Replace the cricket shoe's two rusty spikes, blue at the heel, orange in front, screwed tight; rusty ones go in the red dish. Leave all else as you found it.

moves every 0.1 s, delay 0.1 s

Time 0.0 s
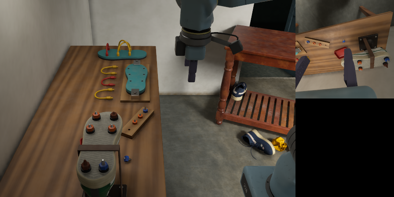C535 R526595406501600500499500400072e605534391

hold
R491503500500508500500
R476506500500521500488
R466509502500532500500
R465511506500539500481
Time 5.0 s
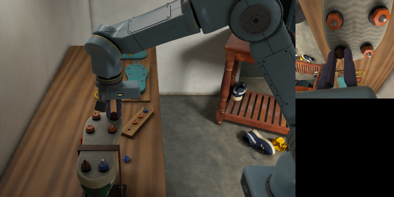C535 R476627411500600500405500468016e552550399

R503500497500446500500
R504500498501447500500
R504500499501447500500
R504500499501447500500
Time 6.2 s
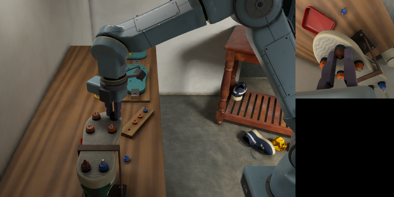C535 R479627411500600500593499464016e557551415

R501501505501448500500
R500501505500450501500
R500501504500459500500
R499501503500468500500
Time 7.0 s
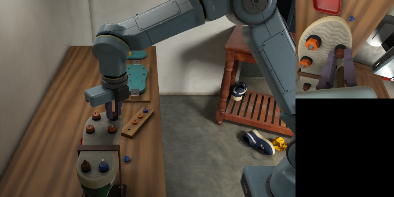C535 R479627413500600500581500559016e557553421

R500500501500501500510
R501499501500502500500
R503499501500510500500
R504500500500520500500
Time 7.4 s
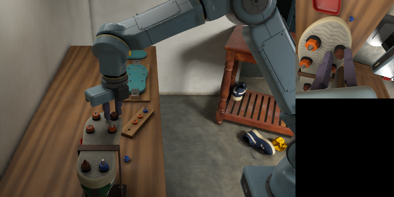C535 R480626413500600500582500557026e557552420

R503500498500534500500
R502500495500545500500
R501500494500550500500
R499500495500551500500
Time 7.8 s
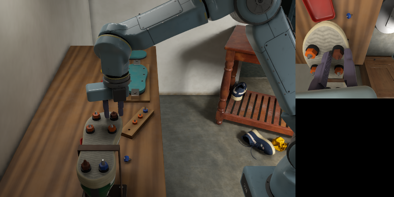C535 R481626412500600500600500504026e558550415

R498500495500550500500
R498500495500550500500e498499490
R497500495500552500500e497499490
R495500497500553500500e496500489
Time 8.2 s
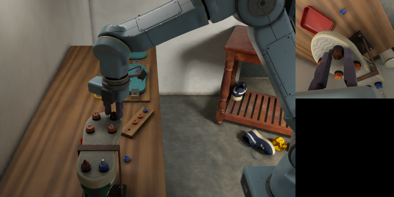C535 R480626410500600500575500434026e557549410

R495500497500554500500e495500489
R495500498500553500500
R494500500500552500500
R494500500500553500500
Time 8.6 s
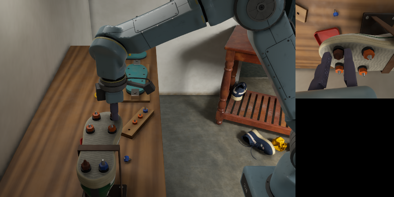C535 R478626409500600500503500400026e555550405

R495500501500553500500
R495500502500554500500
R496501504500552500500
R497501505500554500500
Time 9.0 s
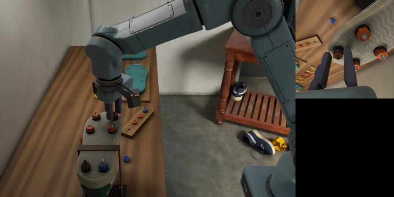C535 R476626410500600500430500428026e552550401

R498500505500554500500
R498500505499553500500
R499500506499552500500
R501500506500553500500
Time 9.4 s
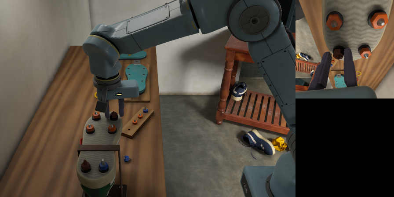C535 R475627412500600500400500502026e550551396

R502500505500553500500
R503500504500554501500e501500493
R504500504500553501500e502499493
R505500504500553500500
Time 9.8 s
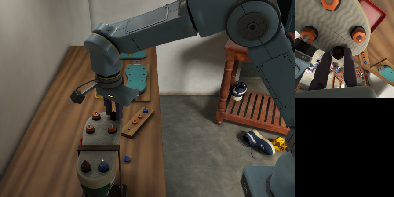C535 R476627414500600500433500574026e551551392

R504500502500544500500
R503500501500534500500
R503499500500520500500
R501500500
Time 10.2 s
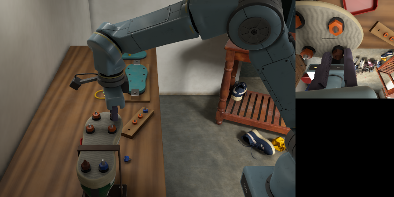C535 R477627415500600500487500599026e550551389

R500500501500501501500
hold
R500500500500500500500
R500500500500500499492
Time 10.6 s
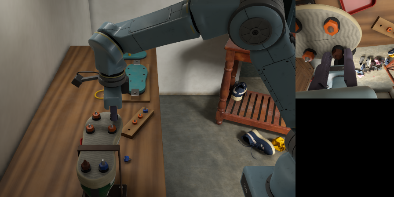C535 R477627415500600500490500599026e551551389

R500500498
R500500496500499500478
R500500498
hold
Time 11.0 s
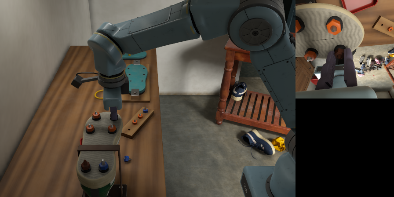C535 R477627414500600500489500599016e551551388

hold
hold
R499500500500491500500
R498500500500478500500
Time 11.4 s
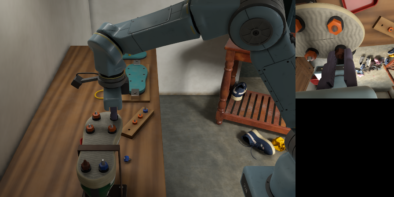C535 R477627414500600500487500599016e551551389

R498500499500465500500
R497500499500454500500
R497500498500450500500
R497500497500447500500
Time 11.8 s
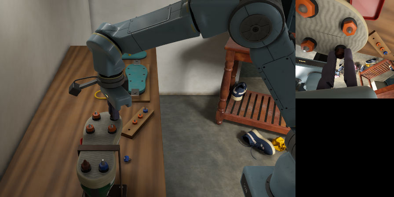C535 R476627413500600500435500576016e551551393

R498500497500448500500
R499500497500448500500
R500500496501447500500
R501500496501447500500
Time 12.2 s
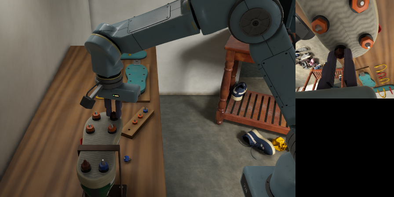C535 R476627412500600500400500507016e552550397

R501500496500447499500
R502500497500449499500
R503500497500448500500
R503500498500448500500e505498513
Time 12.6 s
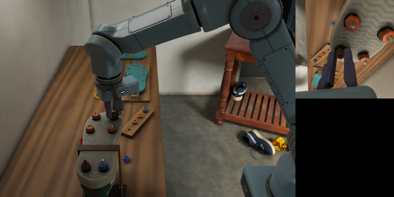C535 R476626411500600500426500433016e553550401

R504500498501447500500
R504500499501448500500
R504500500500447500500
R504500501500448500500
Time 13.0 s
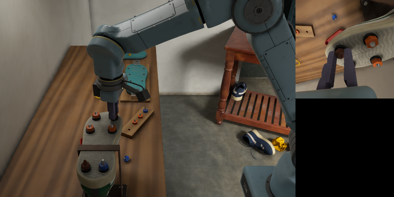C535 R477626410500600500498500400016e555550407

R504500501501448500500
R504500502501448500500
R503500503500448500500
R503500503500448500500
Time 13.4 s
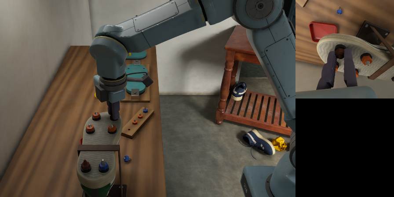C535 R479626410500600500570500429016e556550411

R502500504500449500500
R502500504501448500500
R501500504500448500500e502504516
R500500504500448500500
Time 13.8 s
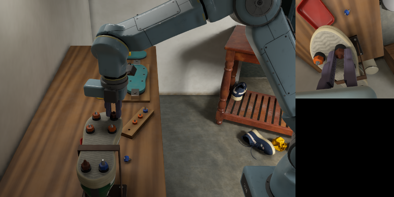C535 R480626412500600500600500501016e557551417

R500500503500457500500
R500500503500468500500
R500500502500481500500
R500500501500493500510
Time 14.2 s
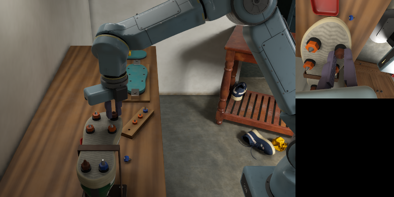C535 R479626413500600500583500556016e557552421

hold
hold
hold
hold
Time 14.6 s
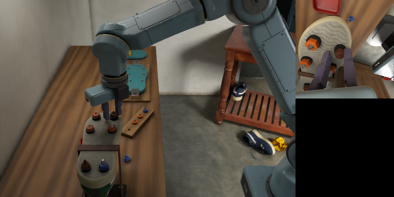C535 R479626413501600500581500559026e557552421

R502500500500507500500
R504500500500516500500
R504500499500529500500
R502500496500543500500
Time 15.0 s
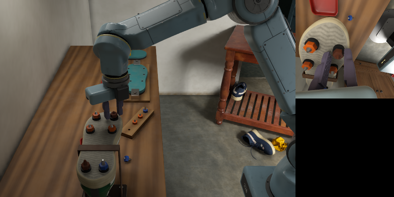C535 R481626413500600500593500537026e558551419

R501500495500549500500
R500500495500551500500
R499500495500552500500
R497500495500551500500
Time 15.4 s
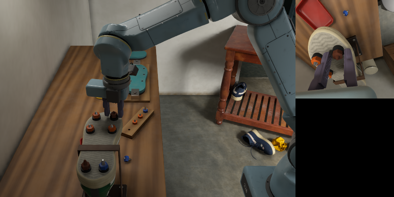C535 R481626411501600500592499462026e557550413

R496499495500552500500
R496500496500553500500
R496500497501552500500e496501491
R495500498500552500500
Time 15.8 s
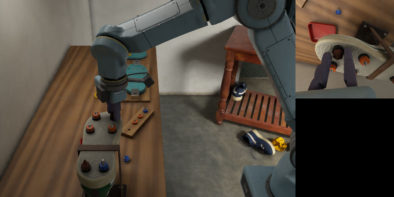C535 R479626409500600500537500407026e556549408

R494500499500552500500
R494500500500552500500
R495500501500552500500
R495500503500553500500
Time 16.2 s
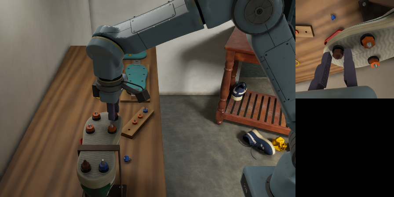C535 R477626409500600500459500409026e554550403

R495500504500556500500
R496501505500555500500
R498501505500555500500
R499500505500556500500
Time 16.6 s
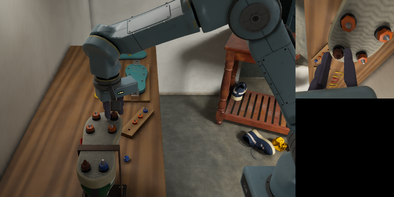C535 R475626411500600500404500471026e551551398

R499500506500553500500
R500500505500544501500
R501500503500532501500
R501499502500517500500
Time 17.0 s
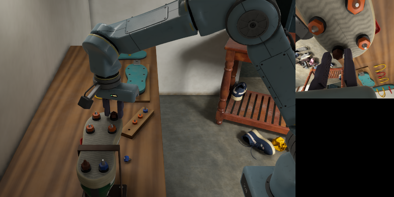C535 R475626413500600500407500536026e550551395

hold
hold
hold
R502500499500500500492
R504500498500500500474
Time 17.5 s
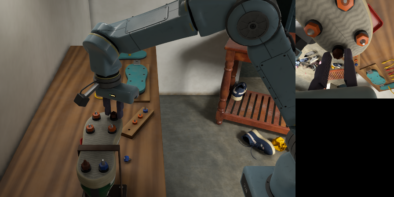C535 R475626413500600500409500541026e550551395

R503500498
hold
hold
R500500500499498500500
